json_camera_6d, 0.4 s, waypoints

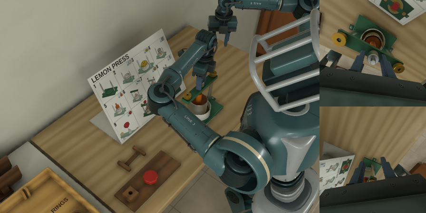R 250 -266 1539, -1 69 73, 100 1 0, 42. L 162 -93 1442, 0 68 73, 41 -67 62, 41. Base. Camera 2033, 1 -68 -73
{"right": {"position": [0.250, -0.266, 1.539], "rotation": [0.009, -0.728, 0.685, 1.000, 0.011, -0.002], "gripper": 0.042}, "left": {"position": [0.162, -0.093, 1.442], "rotation": [-0.914, -0.299, 0.275, 0.406, -0.668, 0.624], "gripper": 0.041}, "base": [0.000, 0.000, 0.000]}

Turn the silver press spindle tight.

{"right": {"position": [0.250, -0.266, 1.539], "rotation": [0.009, -0.728, 0.685, 1.000, 0.011, -0.002], "gripper": 0.042}, "left": {"position": [0.162, -0.093, 1.442], "rotation": [-0.891, 0.332, -0.309, -0.454, -0.651, 0.608], "gripper": 0.041}, "base": [0.000, 0.000, 0.000]}
